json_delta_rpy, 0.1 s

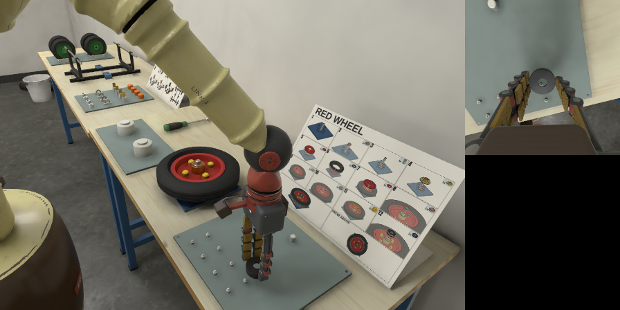R 618 -128 63, 0 0 -100, 15 -99 0, 48. Base. Camera 461 -579 612, 18 84 -52, 98 -19 3

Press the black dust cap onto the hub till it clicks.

{"arm": {"position": {"x": -4.3, "y": 22.4, "z": 4.9}, "grip": 0.30}}
